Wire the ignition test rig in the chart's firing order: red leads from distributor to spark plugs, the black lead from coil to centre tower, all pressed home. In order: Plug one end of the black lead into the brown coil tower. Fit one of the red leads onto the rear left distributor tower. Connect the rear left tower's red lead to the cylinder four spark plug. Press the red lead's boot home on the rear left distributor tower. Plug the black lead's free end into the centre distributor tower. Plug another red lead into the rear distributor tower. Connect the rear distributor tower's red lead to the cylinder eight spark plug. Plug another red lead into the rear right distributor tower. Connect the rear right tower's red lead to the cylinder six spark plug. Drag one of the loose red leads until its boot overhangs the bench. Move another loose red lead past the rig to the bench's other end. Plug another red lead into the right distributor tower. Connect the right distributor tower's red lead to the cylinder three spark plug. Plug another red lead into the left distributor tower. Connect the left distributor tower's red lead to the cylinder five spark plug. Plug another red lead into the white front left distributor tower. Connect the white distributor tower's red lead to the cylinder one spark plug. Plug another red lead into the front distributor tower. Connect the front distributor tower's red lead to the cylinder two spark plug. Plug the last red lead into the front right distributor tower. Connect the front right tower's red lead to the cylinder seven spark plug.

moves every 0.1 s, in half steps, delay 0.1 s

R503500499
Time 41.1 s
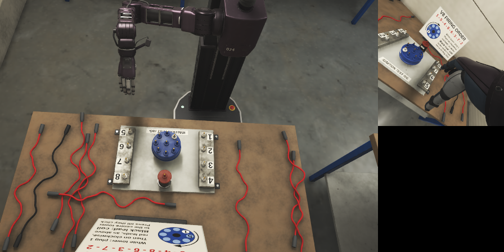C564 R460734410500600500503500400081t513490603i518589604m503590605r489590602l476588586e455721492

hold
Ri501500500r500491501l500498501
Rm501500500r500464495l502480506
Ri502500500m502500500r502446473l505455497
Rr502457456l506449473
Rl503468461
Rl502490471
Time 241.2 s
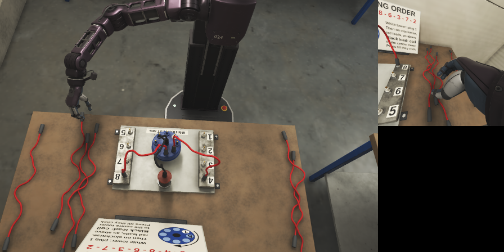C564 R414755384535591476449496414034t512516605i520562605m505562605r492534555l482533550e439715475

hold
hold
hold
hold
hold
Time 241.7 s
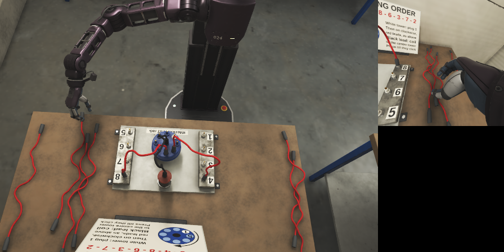C564 R414755383535591476449496414034t512516605i520562605m505562605r492534555l482533550e439715475

R501534512504514502500
R502568525508528506500
R501584531510536507500
R503576528509536509500
R502570525507536508500
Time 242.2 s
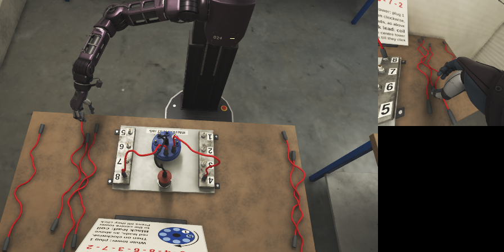C564 R413770388526593475432499426034t512516605i520562605m505562605r492534555l482533550e440719479

R503570523507538510500
R503574517507538510500
R504576511506538511500
R505574504504534511500
R505566502502528510500
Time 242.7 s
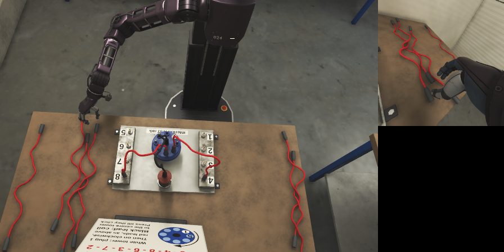C564 R413788392510596474413496451034t512516605i520563605m505562605r492534555l482533550e447734480

R506546501501518507500
R504524500500510504500
R500508500
R500504500
hold
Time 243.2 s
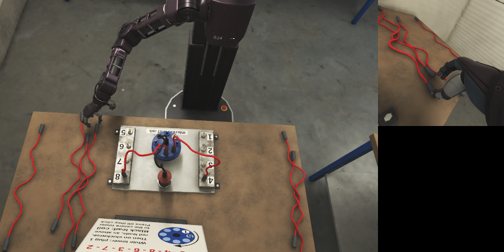C564 R413795392505596473409493459034t512516605i520563605m505562605r492534555l482533550e451741478

hold
hold
R503520499500506500500
R505540498500510500500
R507546499502512501500
R504538500502508501500
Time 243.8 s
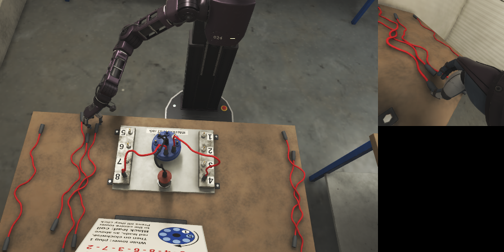C564 R413799392504596473408493462034t512516605i520563605m505562605r492534555l482533550e453744476

R504530500500506500500
R502524501
R503512499
R502504501
hold
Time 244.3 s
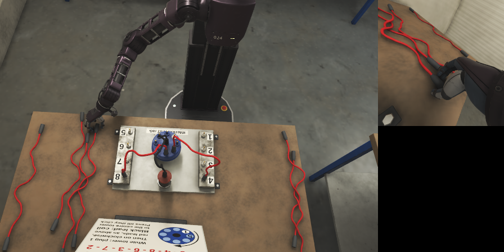C564 R413806392503596473406493466034t512516605i520563605m505562605r492534555l482533550e457748473

hold
Rt500505500i500495500m500495500
hold
Rt500506500i500495500m500494500
Rt500506500i500495500m500494500
Ri500495500m500494500
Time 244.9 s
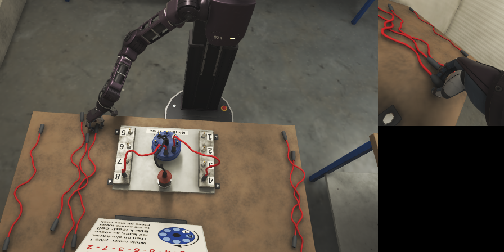C564 R413806392503596473406493466025t513520605i520558605m505557605r492534555l482533550e457748473

Rt499505500i500495500m500494500
Ri500499500m500494500
Rt499501500m500494500
Rt500503499i500498499m500498499
Rt500511497i499495499m500497498r500500499
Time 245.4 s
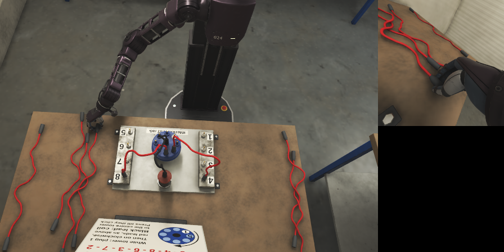C564 R413806392503596473406493466017t513523605i520555606m505550606r492534555l482533550e457748473

Rt501518495i499492498m500494497r500500497l500500498
Rt502521493i499490497m499491496l501500498
R502500514
R503498541r500500498l501500498
R504496570m500490495r500500498
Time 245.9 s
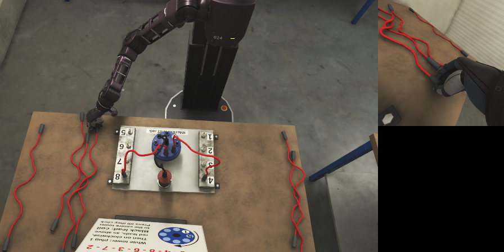C564 R413806392503596473406493466013t513526604i520553605m505550605r492534553l483533548e457748474

R504494594r500500498l500500498e489476587
R503494605
R504498607t501518494r500500498l500500498
R504504607
R504512607
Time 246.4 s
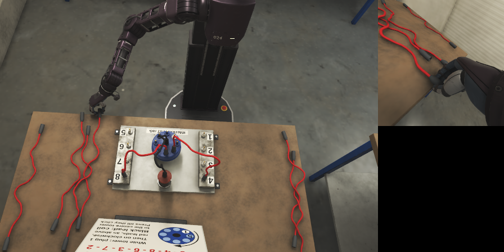C564 R414805417503596473406493466013t513526605i521553605m506550605r492534550l482533545e457742500

R504524603r500501498l500501499
R503536596e525490555
R503548567t501513496i498493498m499493497l500501499e523504528
R502560529r499501499l500501499e518524495
R503552499t501514496m499492496
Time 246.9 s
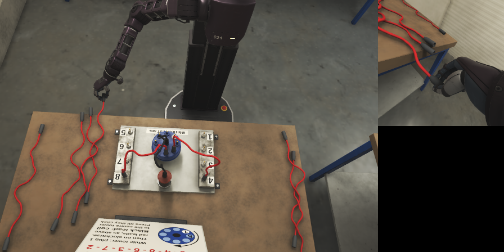C564 R414812438503596473406493466013t513525605i520552605m506550605r492535548l482534544e462740511

R501530492
Rt502516495i499493498m499491496r500501499
R503500499t502514496i499494498m499493497
hold
Rt501514496
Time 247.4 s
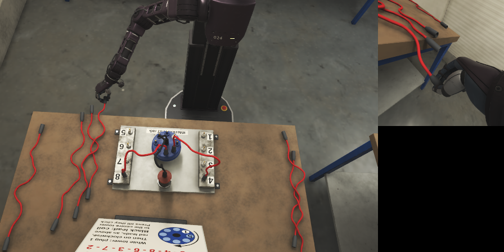C564 R414819438503596473406493466013t513525605i519552605m505550606r491536547l482535543e464744509

hold
hold
R499500497
hold
hold
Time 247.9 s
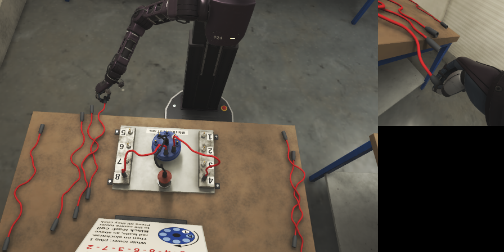C564 R414819438503596473406493466013t513525605i519552605m505550606r491536547l482535543e464744508

hold
hold
hold
Rt500512497i500495499
Rt500505499i500498500m500497499
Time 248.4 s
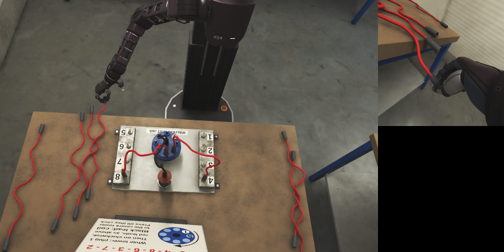C564 R414819438503596473406493466013t513525605i519552605m505550606r491536547l482535543e464744508

Rt500499500i500501500m500501500
Rt500498500i500503500m500503500
Rt500496500i500505500m500505500
Rt500491499i500511500m500512499r500500501l500499502
Rt500493499i500507500r500498505l501498503
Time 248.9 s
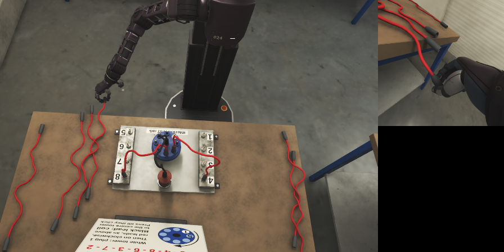C564 R414819438503596473406493466019t513522605i520555605m505553606r491536547l482535543e464744508

Rm500507500r500499504l500499504
R503498499t499499500r500499506
R502484501l500500501
R502466505r500499504l500500501
R496448509t500501500r500500502l500500501
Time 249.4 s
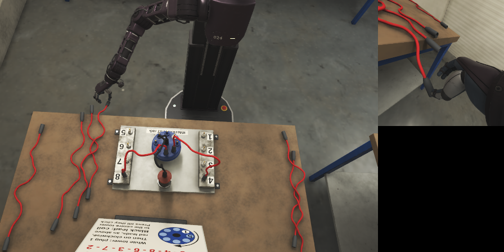C564 R414818438503596473406493466034t513515604i520562605m505563606r492534553l482534547e464744509

R490438513r500500501
R471442520l500500501
R451452526l501500501
R453470521l501499502
R475486511l501500501
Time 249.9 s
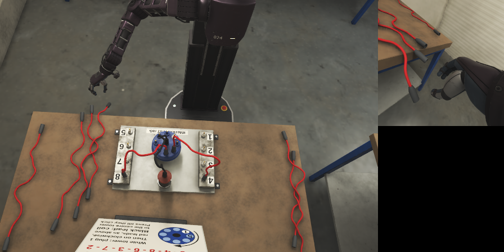C564 R408805443503596473406493466034t513516604i520562605m505563606r492534555l482533548e458732514

Rl500500501
R503498499
hold
hold
hold
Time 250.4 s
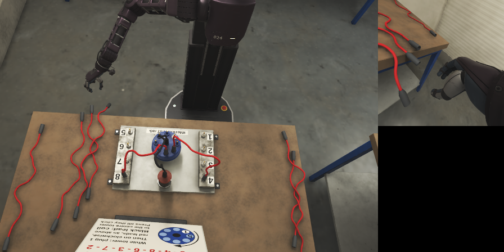C564 R405804444503596473406493466034t513516604i520562605m505563606r492534555l482533550e456730514

hold
B498498500
B490490499
B479479499
B470471499
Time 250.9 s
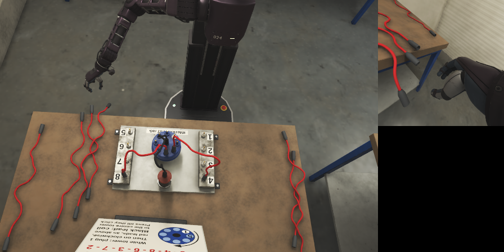C564 R403803446502596474406493466034t513516604i520562605m505563606r492534555l482533550e452730518

B468469499
B473473498
B484484499
hold
hold
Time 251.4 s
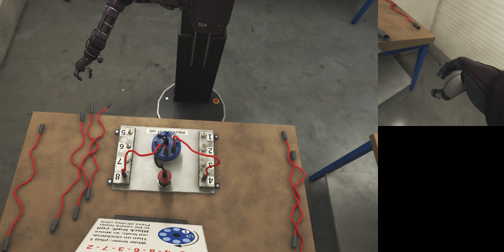C564 R389804462503596473406494467034t513516604i520562605m505563606r492534555l482533550e441730530

hold
hold
hold
hold
hold
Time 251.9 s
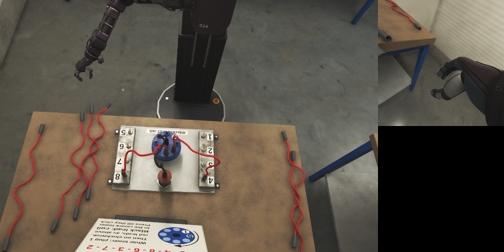C564 R390804460503596473406493467034t513516604i520562605m505563606r492534555l482533550e442730530

hold
R508504477512494497500
R510508458526490492500
R511508448533486491500
R511508452532486488500
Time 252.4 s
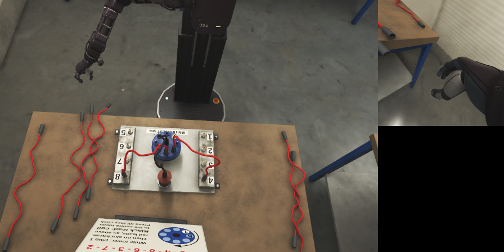C564 R391805457506598481407498463034t513516604i520562605m505563606r492534555l482533550e437727525

R513508456532484488500
R514506460530484487500
R511506461530484487500
R508506462531484485500
R507506461529482485500
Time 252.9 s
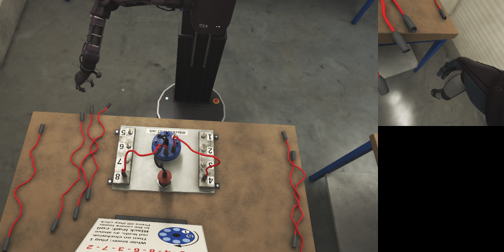C564 R394807447516598509414519453034t513516604i520562605m505563606r492534555l482533550e426719505

R510508463527482484500
R515516467527482484500
R519522471525482483500
R523530473523480482500
R525534478523480482500
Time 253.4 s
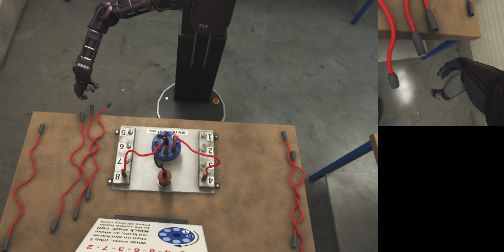C564 R396811440526590535425542449034t513516604i520562605m505563606r492534555l482533550e428726489

R522526486517486486500
R514514493510492493500
hold
R502502501
hold
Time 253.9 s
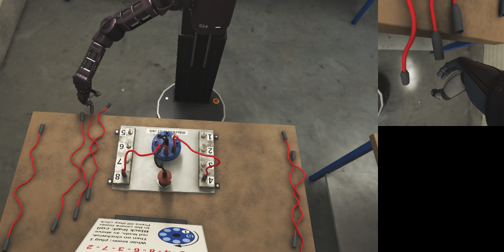C564 R400816437530582549435555447034t513516604i520562605m505563606r492534555l482533550e433734479

hold
hold
hold
R501498503
hold
R503498503
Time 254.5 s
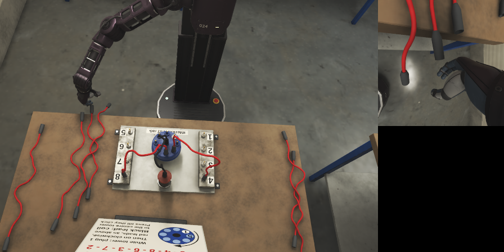C564 R400816437530582549435555447034t513516604i520562605m505563606r492534555l482533550e433734479

hold
hold
hold
R538508493502502496500
R572518486502504495500
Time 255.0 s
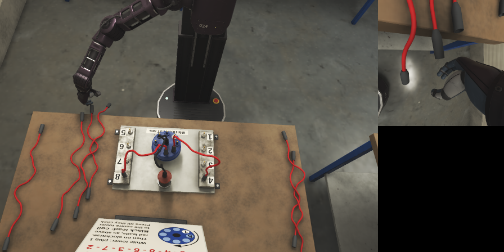C564 R400816438530582549435555447034t513516604i520562605m505563606r492534555l482533550e433734479

R582528484503504493500
R565532483502504495500
R548528482
R536520483
R524512491
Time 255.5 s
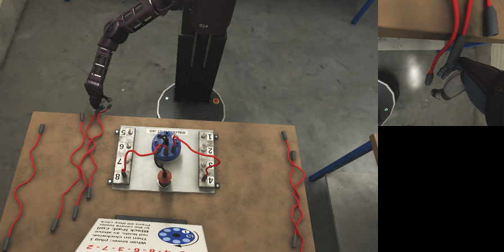C564 R415822434535580549436559450034t513516604i520562605m505563606r492534555l482533550e436739479

hold
R504502500
R502502501
hold
R503500499500500500500
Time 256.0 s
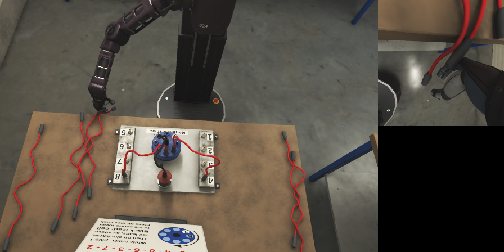C564 R418824433535580549436559450034t513516604i520562605m505563606r492534555l482533550e438741478

hold
hold
hold
hold
hold
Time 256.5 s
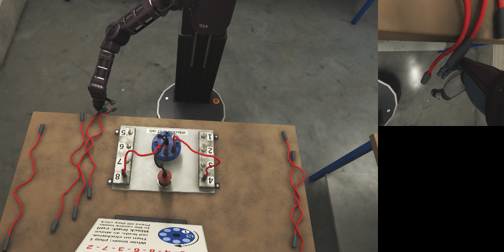C564 R418825433535580549436559450034t513516604i520562605m505563606r492534555l482533550e438741478

hold
R499500502
R497500501
hold
hold
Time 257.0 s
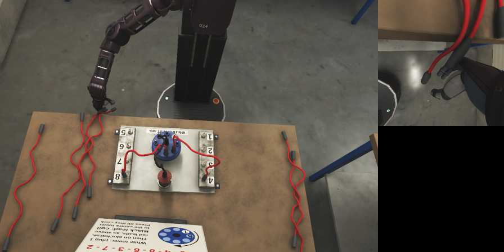C564 R418825433535580549436559450034t513516604i520562605m505563606r492534555l482533550e438741478

hold
hold
hold
hold
Rt501513500i499493501m498490500
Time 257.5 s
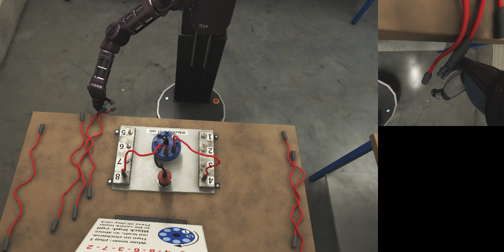C564 R418825433535580549436559450034t513516604i520562605m505563606r492534555l482533550e438741478

Rt501517500m498492502
Rt501514500i499492501m499491501
Ri499492500m500490499
Ri499491499m500491498
Ri499492499
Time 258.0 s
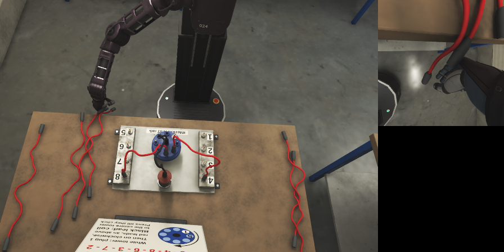C564 R418825433535580549436559450008t514532605i518553607m503552607r492534555l482533550e438741478

hold
hold
hold
Rt499494500i503507500m502506500
R497496501t499484500i503517500m502516500
R477480512
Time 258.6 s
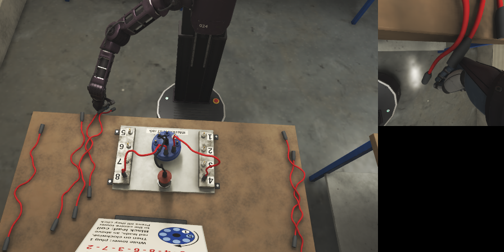C564 R418825433535580549436559450007t513530605i519549606m504549605r492534555l482533550e438741478

R456462520m501510500
R450458523
R458464520
R467470516
R475474511
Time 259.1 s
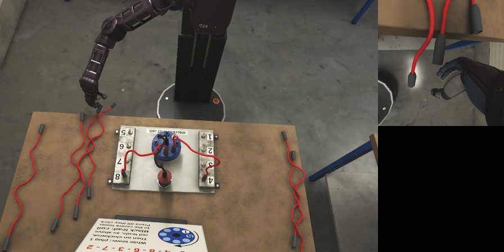C564 R409818437535580549436559450033t513517605i520562606m505562605r492534555l482533550e434736480

R486482507
R494490504
R499498502
hold
R502502501
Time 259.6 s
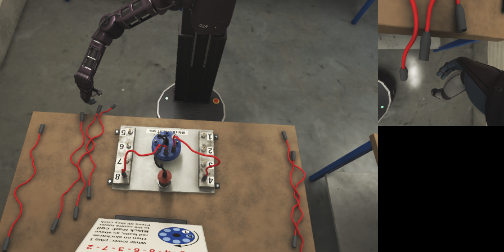C564 R404814438535580549436559450033t513517605i520562606m505562605r492534555l482533550e432733481

hold
hold
hold
hold
hold
